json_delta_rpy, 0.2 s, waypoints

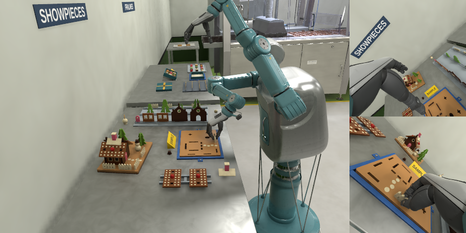R 425 90 36, 3 -1 -100, 100 2 3, 1, tips 15 38 125, 20 55 125, 4 55 126. L 496 10 525, 6 0 -100, -100 0 -6, 96, tips 15 12 123, 21 -106 124, 4 -106 125. Base. Camera 531 1386 711, 7 -92 -39, -100 -5 -6

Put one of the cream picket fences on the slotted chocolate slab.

{"right": {"position": {"x": 0.1, "y": 0.0, "z": -1.0}, "rotation": {"roll": -0.1, "pitch": -0.3, "yaw": 0.0}, "grip": 0.16, "thumb": {"thumb_x": -0.1, "thumb_y": -7.1, "thumb_z": 0.2}, "index": {"index_x": 0.2, "index_y": 7.0, "index_z": 0.1}, "middle": {"middle_x": -0.1, "middle_y": 7.1, "middle_z": 0.1}}, "left": {"position": {"x": 0.1, "y": 0.5, "z": -0.1}, "rotation": {"roll": 0.0, "pitch": 0.5, "yaw": 0.3}}, "base": {"forward": 0.2, "left": 0.1, "turn_left": 0.0}}
